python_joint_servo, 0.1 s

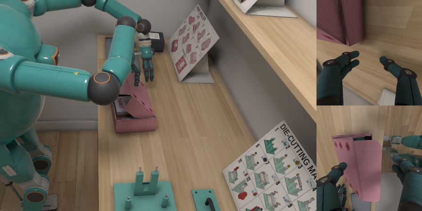R joints 94 47 -60 104 96 -101 -105, 422 -78 1023, -3 0 -100, -100 -5 3, 108, tips 0 -63 146, 12 62 147, -12 62 146. L joints 87 56 -82 77 110 -56 -56, 581 156 893, 12 -41 -90, -1 91 -41, 47, tips 0 33 145, 12 -31 147, -12 -31 147. Torso joints 472. Base. Camera 292 -1074 1723, 22 75 -62, 97 -18 13
right.servo_j([1.639, 0.820, -1.049, 1.823, 1.684, -1.761, -1.824])
right.gripper.move(0.108)
right.move_thumb(0.000, -0.063, 0.146)
right.move_index(0.012, 0.062, 0.147)
right.move_middle(-0.012, 0.062, 0.146)
left.servo_j([1.517, 0.983, -1.424, 1.352, 1.915, -0.984, -0.975])
left.gripper.move(0.047)
left.move_thumb(0.000, 0.033, 0.145)
left.move_index(0.012, -0.031, 0.147)
left.move_middle(-0.012, -0.031, 0.147)
torso.move(0.472)
base.move(0.000, 0.000, 0.000)

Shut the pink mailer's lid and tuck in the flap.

right.servo_j([1.650, 0.738, -1.073, 1.784, 1.646, -1.743, -1.792])
right.gripper.move(0.107)
right.move_index(0.012, 0.061, 0.147)
left.servo_j([1.514, 0.912, -1.417, 1.253, 1.911, -0.989, -1.005])
left.gripper.move(0.048)
left.move_index(0.012, -0.032, 0.147)
left.move_middle(-0.012, -0.032, 0.147)
